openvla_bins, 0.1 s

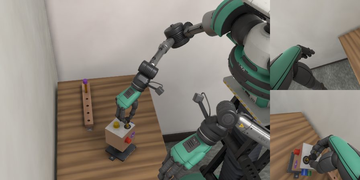R -30 115 1458, -2 76 65, -82 36 -44, 13, tips 15 34 124, 24 63 125, 6 61 125, -10 42 56, -22 42 51. L 127 222 1005, 0 74 67, 92 -27 30, 96, tips 15 12 123, 21 -106 124, 4 -106 125, -13 -107 122, -28 -104 102. Base. Camera 2076, 1 -75 -67

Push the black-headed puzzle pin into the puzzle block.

128 132 132 128 128 128 0 128 128 128 128 128 128 128 128 128 128 128 128 128 128 128 128 128 128 128 128 128 255 128 128 128 128 128 128 128 128 128 128 128 128 128 128 128 128 128 128
